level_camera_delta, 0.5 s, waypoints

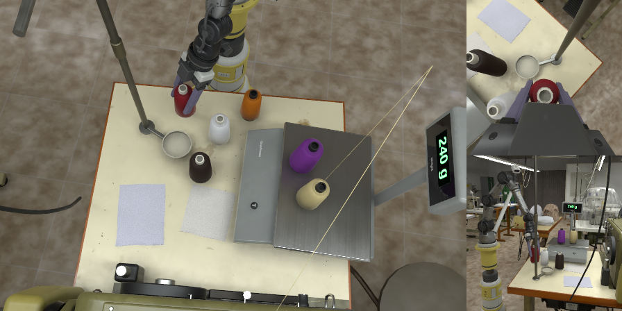R -81 897 475, -34 91 -24, -57 0 82, 48. Camera 1013, 5 94 35, 100 -5 0

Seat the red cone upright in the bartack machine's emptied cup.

R480503424500500501490
